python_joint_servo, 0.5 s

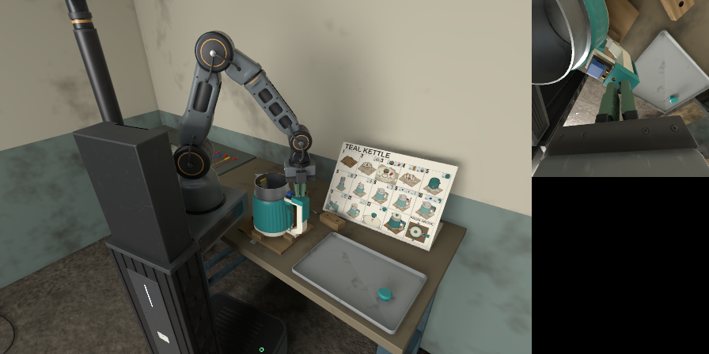R joints 60 13 132 1 34 -91, 227 -282 224, 1 0 -100, 51 -86 0, 8. Torso joints 590. Base. Camera -554 -617 736, 76 45 -47, 48 -87 -6
arm.servo_j([1.039, 0.234, 2.309, 0.009, 0.596, -1.586])
arm.gripper.move(0.008)
torso.move(0.590)
base.move(0.000, 0.000, 0.000)

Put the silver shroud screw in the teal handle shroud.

arm.servo_j([1.042, 0.245, 2.308, 0.009, 0.587, -1.588])
arm.gripper.move(0.000)
